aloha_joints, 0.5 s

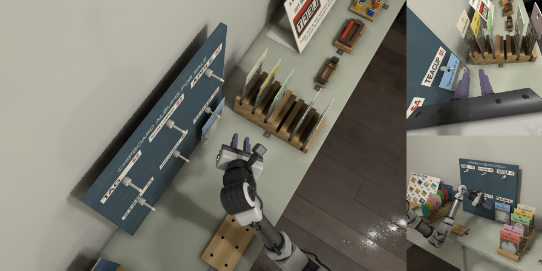R joints 9 24 -11 116 -41 -98 -131, 786 -150 206, 49 -69 -54, -87 -46 -21, 22. Torso joints 685. Base. Camera 606 187 1162, 26 -27 -93, -73 -68 0
[0.152, 0.427, -0.185, 2.027, -0.718, -1.718, -2.293, 0.20, 0.685, 0.000, 0.000, 0.000]

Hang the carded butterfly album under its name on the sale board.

[0.286, 0.434, -0.120, 2.046, -0.832, -1.844, -2.452, 0.24, 0.685, 0.000, 0.000, 0.000]
